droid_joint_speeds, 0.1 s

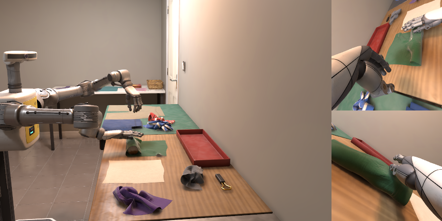R joints 86 41 -86 123 -162 92 -74, 615 -32 22, 53 2 -85, 85 2 53, 40, tips 30 104 101, 29 155 105, 5 166 110, -19 156 105. L joints 66 70 -41 108 95 -72 3, 655 263 174, 0 0 -100, -65 76 0, 31, tips 15 -27 134, 25 -74 135, 7 -74 135, -11 -74 131. Torso joints 553. Base. Camera 651 -1625 571, 11 97 -21, 99 -11 1

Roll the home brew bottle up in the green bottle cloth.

[-0.02, -0.01, -0.02, -0.01, -0.03, 0.00, 0.01, 0.62, 0.000, 0.000, 0.000, 0.000, 0.000, 0.000, 0.000, 0.000, 0.000, 0.000, 0.000, 0.000, 0.00, 0.00, 0.00, 0.00, 0.00, 0.00, 0.00, 0.70, 0.000, 0.000, 0.000, 0.000, 0.000, 0.000, 0.000, 0.000, 0.000, 0.000, 0.000, 0.000, 0.000, 0.000, 0.000, 0.00]
